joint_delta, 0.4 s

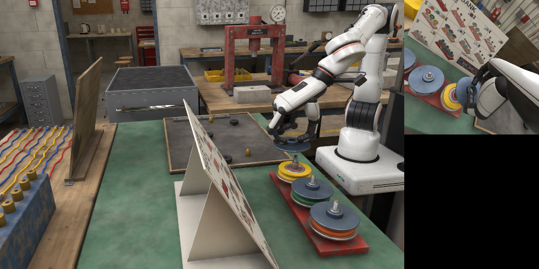R joints -44 -7 111 -50 62 44, 486 296 127, 0 -1 -100, 100 -4 0, 15, tips 24 42 154, 25 92 156, 9 64 89, -15 61 80, -31 59 72. Torso joints 347. Base. Camera 854 1091 501, -12 -92 -37, -99 14 -3

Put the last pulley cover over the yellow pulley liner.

R478517495492499529485t501509497i501491497m500500500r500500500l501500500 B500500500
